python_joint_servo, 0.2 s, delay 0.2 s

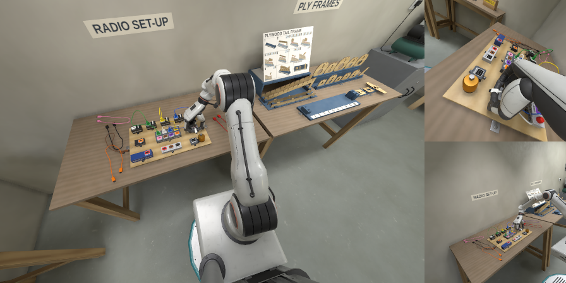R joints 3 46 80 -118 -90 96, 606 96 8, -22 -3 -98, -10 99 0, 0, tips 27 52 153, 26 81 154, 9 62 96, -14 58 86, -30 57 78. Torso joints 508. Base. Camera 13 138 715, 57 -14 -81, -25 -97 0
arm.servo_j([0.045, 0.794, 1.403, -2.052, -1.572, 1.684])
arm.gripper.move(0.000)
arm.move_thumb(0.027, 0.052, 0.153)
arm.move_index(0.026, 0.081, 0.154)
arm.move_middle(0.009, 0.062, 0.096)
arm.move_ring(-0.014, 0.058, 0.086)
arm.move_little(-0.030, 0.057, 0.078)
torso.move(0.508)
base.move(0.000, 0.000, 0.000)

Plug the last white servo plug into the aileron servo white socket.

arm.servo_j([0.040, 0.746, 1.413, -2.041, -1.611, 1.727])
arm.move_thumb(0.028, 0.074, 0.142)
arm.move_index(0.030, 0.061, 0.144)
arm.move_middle(0.009, 0.062, 0.091)
arm.move_ring(-0.014, 0.059, 0.081)
arm.move_little(-0.030, 0.058, 0.074)
